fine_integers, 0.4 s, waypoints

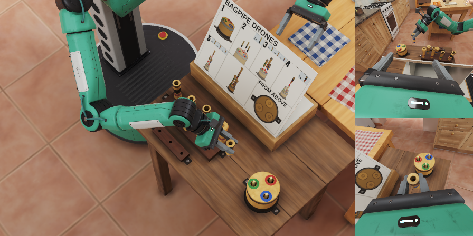R 770 -197 221, 68 35 -65, 45 -89 -1, 26. L 692 154 380, 18 -89 -42, -96 -8 -25, 110. Camera 1273 -771 1952, -36 27 -89, 68 74 -5
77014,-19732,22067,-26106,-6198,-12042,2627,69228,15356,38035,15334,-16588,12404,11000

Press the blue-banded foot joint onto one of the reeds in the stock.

92664,-20083,21342,-27149,-3805,-12571,0,69240,15413,38011,15321,-16593,12415,11000
